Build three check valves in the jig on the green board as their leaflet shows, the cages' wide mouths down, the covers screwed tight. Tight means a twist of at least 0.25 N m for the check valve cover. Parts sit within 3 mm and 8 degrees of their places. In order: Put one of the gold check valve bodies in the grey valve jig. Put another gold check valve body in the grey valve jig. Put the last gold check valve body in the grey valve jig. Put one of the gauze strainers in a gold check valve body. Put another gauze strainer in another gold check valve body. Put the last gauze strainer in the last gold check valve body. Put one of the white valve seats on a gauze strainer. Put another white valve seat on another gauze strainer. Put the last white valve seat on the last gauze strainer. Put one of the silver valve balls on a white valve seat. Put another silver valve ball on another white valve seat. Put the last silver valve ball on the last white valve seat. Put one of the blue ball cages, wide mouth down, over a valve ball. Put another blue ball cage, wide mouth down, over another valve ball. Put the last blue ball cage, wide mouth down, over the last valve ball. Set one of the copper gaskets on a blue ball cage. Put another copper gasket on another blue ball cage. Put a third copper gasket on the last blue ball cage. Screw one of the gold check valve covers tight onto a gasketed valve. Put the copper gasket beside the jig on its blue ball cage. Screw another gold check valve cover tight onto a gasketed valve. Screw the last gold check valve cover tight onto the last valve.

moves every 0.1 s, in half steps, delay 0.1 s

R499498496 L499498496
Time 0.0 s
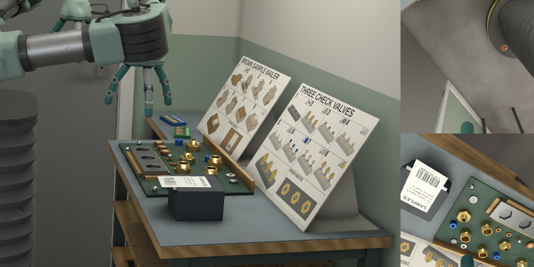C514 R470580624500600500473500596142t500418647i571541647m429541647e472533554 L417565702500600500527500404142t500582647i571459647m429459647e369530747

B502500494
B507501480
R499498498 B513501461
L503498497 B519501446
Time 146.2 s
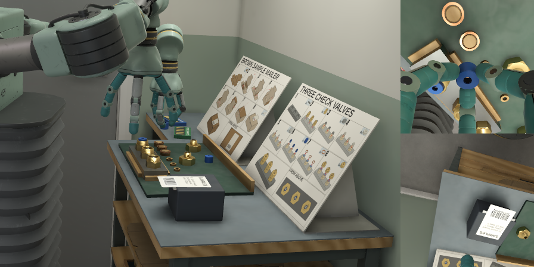C514 R472577575500600500500500600142t500418647i571541647m429541647e458532508 L478612713501600501597499526019t500518646i515491646m486492646e416556747

L454504376
L464518402
L476528436
L486528466
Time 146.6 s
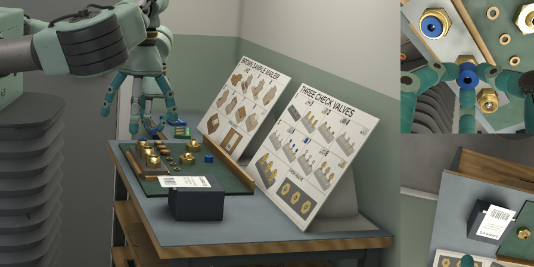C514 R472577575500600500500500600142t500418647i571541647m429541647e458532508 L471613695501600501597499526019t500518646i515491646m486492646e422558744

L494522485i491507495
hold
hold
hold
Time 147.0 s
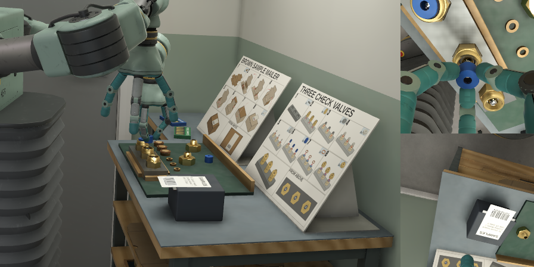C514 R472577576500600500500500600142t500418647i571541647m429541647e458532508 L470617692500600500597500526019t500519646i516492646m486492646e423559744

hold
hold
L497500497
L497504497
L496508495
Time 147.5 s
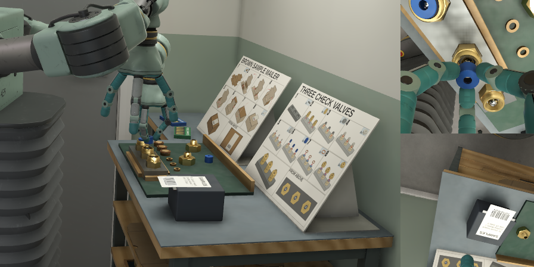C514 R472577575500600500500500600142t500418647i571541647m429541647e458532508 L470617692500600500597500526019t500519646i516492646m486492646e423559744

L497510497
L497510497i490505495m509507495
L498510499
L498510499
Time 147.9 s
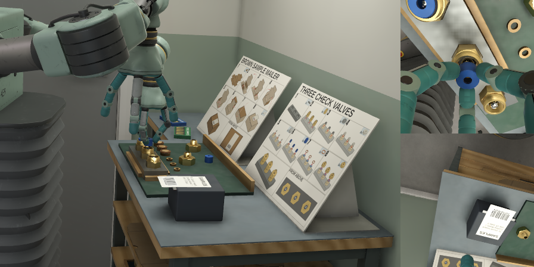C514 R472577575500600500500500600142t500418647i571541647m429541647e458532508 L470619691500600500597500526019t500519646i515492646m486492646e423560743

L498510499
L498510499
L498510499
hold
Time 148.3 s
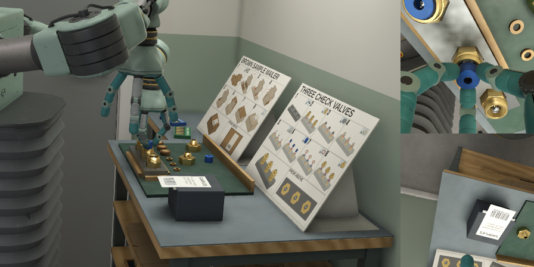C514 R472577575500600500500500600142t500418647i571541647m429541647e458532508 L470621691500600500597500526019t500519646i515492646m485492646e422561743

hold
hold
hold
Lt500494498i493505497m508504497
Lt500498499i498502499m503501499
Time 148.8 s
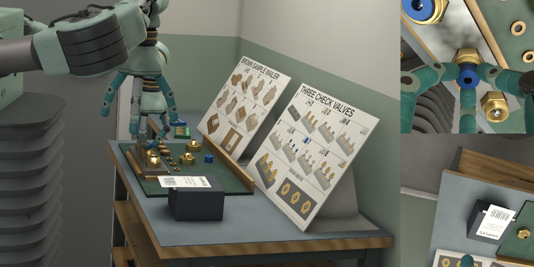C514 R472577575500600500500500600142t500418647i571541647m429541647e458532508 L470622691500600500597500526019t500519646i515491646m485493646e422561743

Lt500501500i501500500m499500500
L499496498t500502500i502499500m498499500
L499486498t500503500i502498500m497499500
L502474501500498500500t500503500i502498500m497499500
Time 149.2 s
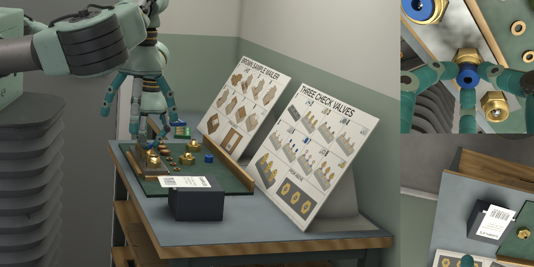C514 R472577575500600500500500600142t500418647i571541647m429541647e458532508 L470622691500600500597500526023t500521646i517491646m484491647e423561743

L521462509500488500500i502498500m496498500
L545458520500472500500t500501500i502499500m497498500
L578464532500454500500i502499500m498498500
L602474544500440500500
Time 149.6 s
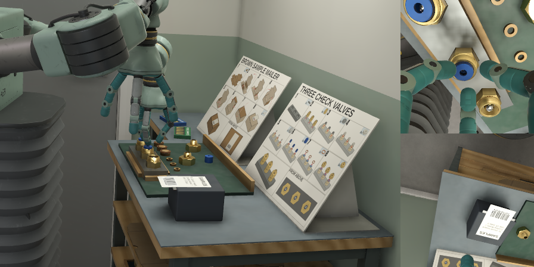C514 R472577575500600500500500600142t500418647i571541647m429541647e458532508 L474617693500600500594500533029t500523646i519489646m480490647e425559742

L618486550500432500500
L624496554500428500500m500499500
L626506556502426499500t500501500
L624514554502428499500
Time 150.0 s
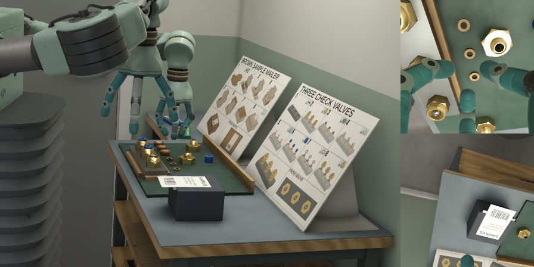C514 R472577575500600500500500600142t500418647i571541647m429541647e458532508 L492615701499600499577501564031t500523646i520488646m480488647e433560737

L614526551501432498500
L600536544501440498500
L569542530501458498500
L540542518
